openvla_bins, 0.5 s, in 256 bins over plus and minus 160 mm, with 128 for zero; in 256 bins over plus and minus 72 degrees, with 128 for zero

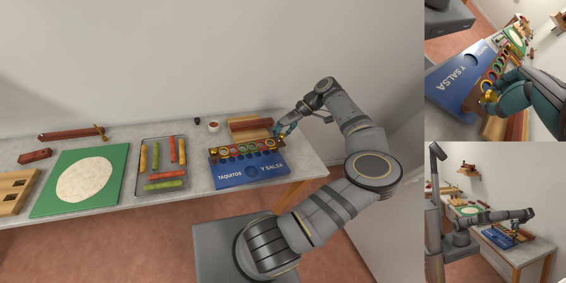R 279 -26 675, 0 65 76, -99 13 -11, 20, tips 14 22 105, 18 55 106, 4 54 105. Base. Head -10 50. Camera 630, 0 -64 -77

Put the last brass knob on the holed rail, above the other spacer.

128 132 133 128 128 128 15 128 128 128 128 128 128 128 128 128 128 128 128 128 128
